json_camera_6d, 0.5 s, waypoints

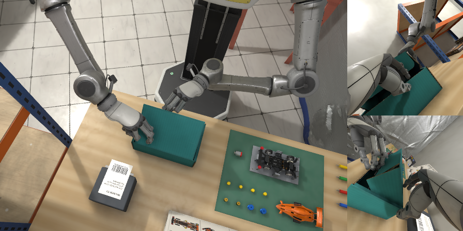R -119 65 838, 12 66 74, 88 27 -39, 69, tips 12 8 134, 26 93 135, 7 94 135, -11 43 72. L -19 -15 911, -56 76 33, 40 -10 91, 14, tips 16 -36 135, 26 -65 135, 7 -67 136, -11 -44 71. Base. Camera 1747, 7 -42 -90
{"right": {"position": [-0.119, 0.065, 0.838], "rotation": [0.463, -0.696, 0.549, 0.878, 0.275, -0.393], "gripper": 0.069, "thumb": [0.012, 0.008, 0.134], "index": [0.026, 0.093, 0.135], "middle": [0.007, 0.094, 0.135], "ring": [-0.011, 0.043, 0.072]}, "left": {"position": [-0.019, -0.015, 0.911], "rotation": [-0.727, -0.641, 0.247, 0.397, -0.098, 0.912], "gripper": 0.014, "thumb": [0.016, -0.036, 0.135], "index": [0.026, -0.065, 0.135], "middle": [0.007, -0.067, 0.136], "ring": [-0.011, -0.044, 0.071]}, "base": [0.000, 0.000, 0.000]}

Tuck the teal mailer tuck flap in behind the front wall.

{"right": {"position": [-0.104, 0.014, 0.840], "rotation": [0.464, -0.696, 0.547, 0.877, 0.275, -0.394], "gripper": 0.068, "thumb": [0.012, 0.008, 0.133], "index": [0.027, 0.091, 0.136], "middle": [0.007, 0.094, 0.135], "ring": [-0.011, 0.043, 0.072]}, "left": {"position": [-0.019, -0.015, 0.911], "rotation": [-0.727, -0.641, 0.247, 0.397, -0.100, 0.912], "gripper": 0.014, "thumb": [0.016, -0.035, 0.135], "index": [0.026, -0.065, 0.135], "middle": [0.007, -0.067, 0.136], "ring": [-0.011, -0.044, 0.072]}, "base": [0.000, 0.000, 0.000]}
